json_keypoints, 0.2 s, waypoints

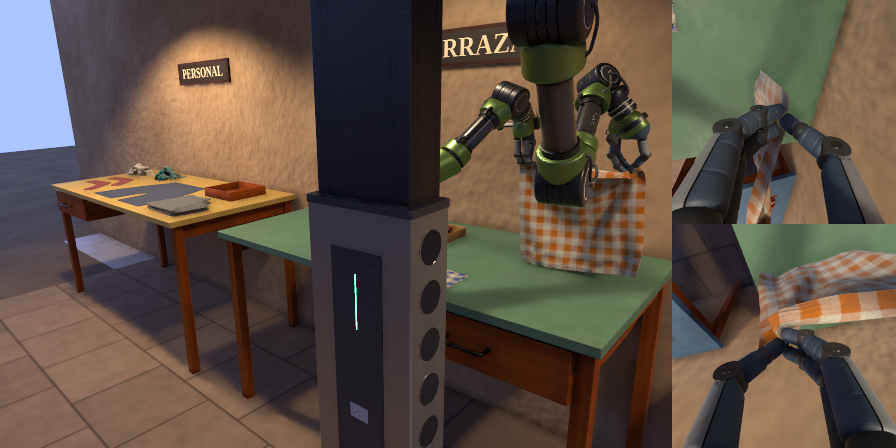R 622 -235 1131, 36 0 -93, 13 99 5, 0, tips 0 -6 145, 12 5 147, -12 5 147. L 628 30 1132, 36 1 -93, 93 4 36, 0, tips 0 4 146, 12 -7 147, -12 -7 147. Base. Camera -810 -576 1355, 69 67 -26, 69 -72 -4
{"right": {"points": [579.1, -235.1, 1243.4, 620.8, -244.9, 1130.9, 623.4, -225.1, 1131.9], "thumb": [0.0, -6.4, 145.3], "index": [11.5, 5.0, 147.2], "middle": [-11.5, 5.3, 147.1]}, "left": {"points": [585.1, 29.7, 1243.6, 637.6, 30.8, 1135.2, 618.9, 30.0, 1128.0], "thumb": [0.0, 4.0, 145.6], "index": [11.5, -7.5, 146.5], "middle": [-11.5, -6.8, 146.9]}, "base": [0.0, 0.0, 0.000]}

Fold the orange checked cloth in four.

{"right": {"points": [544.6, -235.6, 1226.6, 584.6, -245.4, 1113.4, 587.3, -225.6, 1114.4], "thumb": [0.0, 13.6, 134.6], "index": [11.5, -11.6, 139.2], "middle": [-11.5, -11.7, 139.0]}, "left": {"points": [550.6, 30.4, 1226.2, 601.7, 31.4, 1117.1, 582.9, 30.4, 1110.2], "thumb": [0.0, -16.4, 134.1], "index": [11.5, 7.4, 139.4], "middle": [-11.5, 8.5, 139.4]}, "base": [0.0, 0.1, 0.000]}
